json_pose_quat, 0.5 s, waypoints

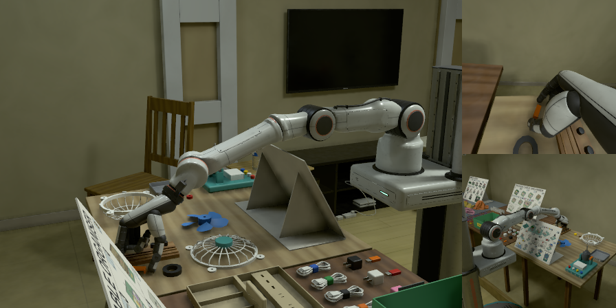R 983 173 22, 15 37 -91, 94 -35 2, 30, tips 22 31 177, 22 102 178, 9 62 105, -14 57 94, -30 56 84. Base. Camera 1101 1353 631, -29 -92 -26, -95 31 -1
{"arm": {"position": [0.983, 0.173, 0.022], "rotation": [0.111, -0.802, -0.560, -0.174], "gripper": 0.030, "thumb": [0.022, 0.031, 0.177], "index": [0.022, 0.102, 0.178], "middle": [0.009, 0.062, 0.105], "ring": [-0.014, 0.057, 0.094], "little": [-0.030, 0.056, 0.084]}, "base": [0.000, 0.000, 0.000]}

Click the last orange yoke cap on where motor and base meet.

{"arm": {"position": [0.983, 0.170, 0.021], "rotation": [0.109, -0.803, -0.560, -0.175], "gripper": 0.029, "thumb": [0.021, 0.032, 0.176], "index": [0.021, 0.102, 0.178], "middle": [0.009, 0.061, 0.105], "little": [-0.031, 0.056, 0.084]}}
